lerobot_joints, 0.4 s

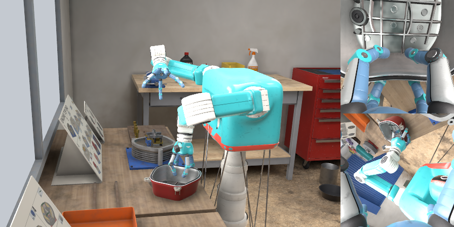R joints 78 64 -43 126 117 -59 -101, 338 -64 1149, -2 76 -64, -100 -3 0, 126, tips 0 -90 112, 89 0 112, 0 90 112, -90 0 112. L joints 86 56 -98 138 -109 82 117, 308 225 863, 11 20 -97, 96 24 16, 36, tips 0 25 123, 24 0 123, 0 -25 123, -24 0 123. Torso joints 427. Base. Camera 600 1528 1469, -18 -95 -26, -98 17 3
{"right_j1.pos": 78.0, "right_j2.pos": 64.3, "right_j3.pos": -43.4, "right_j4.pos": 125.8, "right_j5.pos": 117.2, "right_j6.pos": -58.8, "right_j7.pos": -101.5, "right_grip.pos": 100, "right_thumb_x.pos": 0.0, "right_thumb_y.pos": -89.8, "right_thumb_z.pos": 111.8, "right_index_x.pos": 89.4, "right_index_y.pos": 0.0, "right_index_z.pos": 112.0, "right_middle_x.pos": 0.0, "right_middle_y.pos": 89.5, "right_middle_z.pos": 112.0, "right_ring_x.pos": -89.9, "right_ring_y.pos": 0.0, "right_ring_z.pos": 112.1, "left_j1.pos": 85.7, "left_j2.pos": 55.7, "left_j3.pos": -97.8, "left_j4.pos": 137.9, "left_j5.pos": -109.0, "left_j6.pos": 81.7, "left_j7.pos": 117.3, "left_grip.pos": 28, "left_thumb_x.pos": 0.0, "left_thumb_y.pos": 24.5, "left_thumb_z.pos": 123.0, "left_index_x.pos": 24.4, "left_index_y.pos": 0.0, "left_index_z.pos": 123.3, "left_middle_x.pos": 0.0, "left_middle_y.pos": -24.5, "left_middle_z.pos": 123.1, "left_ring_x.pos": -24.4, "left_ring_y.pos": 0.0, "left_ring_z.pos": 123.2, "t1.pos": 426.5, "forward.pos": 0.0, "left.pos": 0.0, "turn_left.pos": 0.0}

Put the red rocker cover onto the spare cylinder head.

{"right_j1.pos": 77.9, "right_j2.pos": 64.3, "right_j3.pos": -43.3, "right_j4.pos": 125.8, "right_j5.pos": 117.2, "right_j6.pos": -58.8, "right_j7.pos": -101.5, "right_grip.pos": 100, "right_thumb_x.pos": 0.0, "right_thumb_y.pos": -90.0, "right_thumb_z.pos": 112.2, "right_index_x.pos": 89.6, "right_index_y.pos": 0.0, "right_index_z.pos": 111.8, "right_middle_x.pos": 0.0, "right_middle_y.pos": 89.6, "right_middle_z.pos": 111.9, "right_ring_x.pos": -89.9, "right_ring_y.pos": 0.0, "right_ring_z.pos": 112.0, "left_j1.pos": 85.5, "left_j2.pos": 55.7, "left_j3.pos": -97.9, "left_j4.pos": 137.9, "left_j5.pos": -109.4, "left_j6.pos": 81.7, "left_j7.pos": 117.3, "left_grip.pos": 21, "left_thumb_x.pos": 0.0, "left_thumb_y.pos": 19.5, "left_thumb_z.pos": 123.0, "left_index_x.pos": 19.4, "left_index_y.pos": 0.0, "left_index_z.pos": 123.3, "left_middle_x.pos": 0.0, "left_middle_y.pos": -19.5, "left_middle_z.pos": 123.1, "left_ring_x.pos": -19.4, "left_ring_y.pos": 0.0, "left_ring_z.pos": 123.2, "t1.pos": 426.6, "forward.pos": 0.0, "left.pos": 0.0, "turn_left.pos": 0.0}
